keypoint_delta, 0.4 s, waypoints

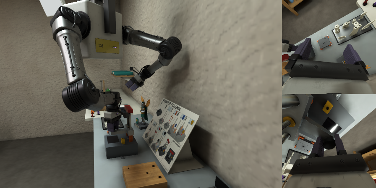R -158 367 937, 0 100 0, -45 0 -89, 33. L -79 182 1271, -76 64 -5, 25 37 89, 94. Camera 505, 0 18 98, 100 0 0

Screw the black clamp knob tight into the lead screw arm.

R500500500508500488492500513
